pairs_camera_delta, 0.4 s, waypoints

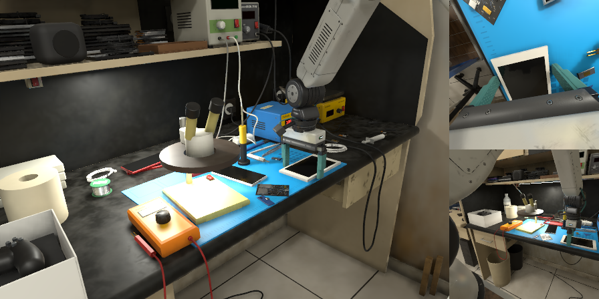R 226 54 966, 5 93 35, -66 -23 72, 110. Camera 420, -5 -93 -35

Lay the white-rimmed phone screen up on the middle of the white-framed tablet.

position x=-5 y=-26 z=-10 rotation rx=+0.2 ry=+5.9 rz=+2.0
